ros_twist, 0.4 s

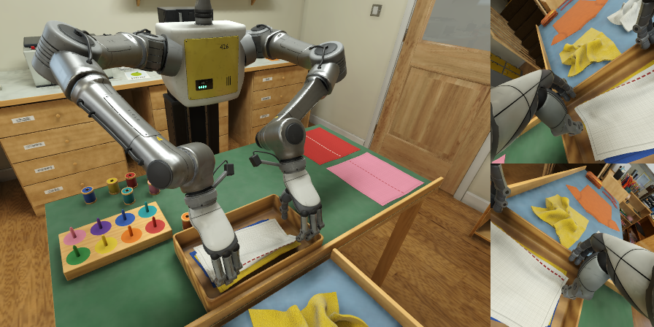R 731 -300 841, -11 0 -99, 99 0 -11, 56, tips 13 15 134, 25 87 136, 6 87 135, -11 87 131. L 730 -92 841, -10 0 -99, -99 0 10, 56, tips 13 -15 134, 24 -87 135, 7 -87 135, -11 -87 131. Base. Camera 1088 -484 1360, -70 47 -55, 54 84 4

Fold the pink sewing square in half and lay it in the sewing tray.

right_twist: {linear: {x: -0.005, y: 0.000, z: 0.064}, angular: {x: 0.01, y: -0.12, z: 0.00}}
right_gripper: {position: 0.056}
right_thumb: {thumb_x: 0.000, thumb_y: 0.000, thumb_z: 0.000}
right_index: {index_x: 0.000, index_y: 0.000, index_z: 0.000}
right_middle: {middle_x: 0.000, middle_y: 0.000, middle_z: 0.000}
right_ring: {ring_x: 0.000, ring_y: 0.000, ring_z: 0.000}
left_twist: {linear: {x: -0.004, y: 0.000, z: 0.062}, angular: {x: -0.01, y: -0.15, z: 0.00}}
left_gripper: {position: 0.055}
left_thumb: {thumb_x: 0.000, thumb_y: 0.000, thumb_z: 0.000}
left_index: {index_x: 0.000, index_y: 0.000, index_z: 0.000}
left_middle: {middle_x: 0.000, middle_y: 0.000, middle_z: 0.000}
left_ring: {ring_x: 0.000, ring_y: 0.000, ring_z: 0.000}
cmd_vel: {linear: {x: 0.000, y: 0.000}, angular: {z: 0.000}}
